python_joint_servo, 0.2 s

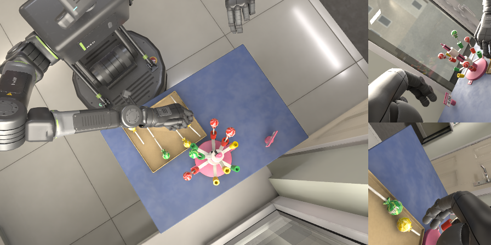R joints 152 20 -137 115 -126 9 -135, 531 6 873, 46 4 -89, 19 97 14, 33, tips 15 23 124, 24 71 126, 6 71 126, -10 41 66, -22 39 60. L joints 152 88 -94 121 108 -63 -8, 446 308 1061, 48 -9 -87, -63 66 -41, 33, tips 15 -23 124, 24 -71 126, 6 -71 125, -10 -40 66, -21 -39 60. Torso joints 127. Camera 667 -87 1899, -13 10 -99, 67 74 -1
right.servo_j([2.650, 0.356, -2.400, 2.011, -2.195, 0.165, -2.356])
right.gripper.move(0.033)
right.move_thumb(0.015, 0.023, 0.124)
right.move_index(0.024, 0.071, 0.126)
right.move_middle(0.006, 0.071, 0.126)
right.move_ring(-0.010, 0.041, 0.066)
right.move_little(-0.022, 0.039, 0.060)
left.servo_j([2.657, 1.543, -1.633, 2.111, 1.882, -1.103, -0.146])
left.gripper.move(0.033)
left.move_thumb(0.015, -0.023, 0.124)
left.move_index(0.024, -0.071, 0.126)
left.move_middle(0.006, -0.071, 0.125)
left.move_ring(-0.010, -0.040, 0.066)
left.move_little(-0.021, -0.039, 0.060)
torso.move(0.127)

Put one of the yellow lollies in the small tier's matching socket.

right.servo_j([2.667, 0.262, -2.429, 1.999, -2.194, 0.156, -2.332])
right.move_thumb(0.015, 0.022, 0.124)
right.move_ring(-0.010, 0.041, 0.065)
left.servo_j([2.659, 1.541, -1.631, 2.111, 1.882, -1.103, -0.143])
left.move_thumb(0.015, -0.022, 0.124)
left.move_ring(-0.010, -0.041, 0.065)
left.move_little(-0.021, -0.039, 0.059)
